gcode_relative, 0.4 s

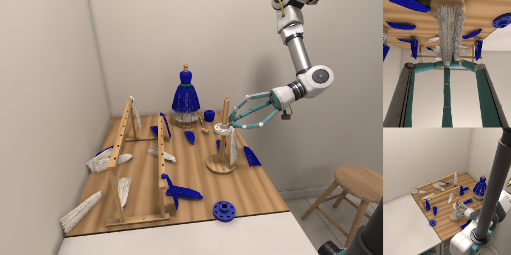R 388 -393 186, 86 -24 -44, 44 79 43, 8, tips 0 -13 198, 9 5 198, -7 4 197. Base. Camera 765 137 518, -34 -80 -49, -92 39 1

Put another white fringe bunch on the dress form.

G91 G1 X-0.6 Y0.1 Z-3.1 A0.0 B0.0 C0.0 S0.0
M100 (middle) 1.1 -0.4 -0.3
